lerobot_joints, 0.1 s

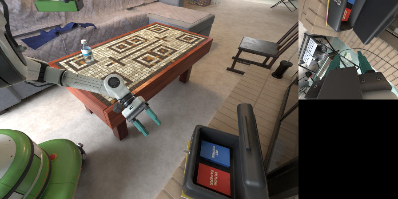R joints -124 61 127 119 -107 -36 -62, 643 73 613, 63 -63 -45, 72 28 63, 57. Torso joints 156. Camera 610 -238 1080, 5 70 -71, 100 -6 1
{"j1.pos": -124.1, "j2.pos": 60.7, "j3.pos": 126.8, "j4.pos": 119.3, "j5.pos": -107.2, "j6.pos": -35.6, "j7.pos": -61.6, "grip.pos": 60, "t1.pos": 155.8}

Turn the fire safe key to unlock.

{"j1.pos": -126.4, "j2.pos": 50.5, "j3.pos": 131.2, "j4.pos": 112.4, "j5.pos": -109.3, "j6.pos": -32.8, "j7.pos": -58.5, "grip.pos": 32, "t1.pos": 155.8}
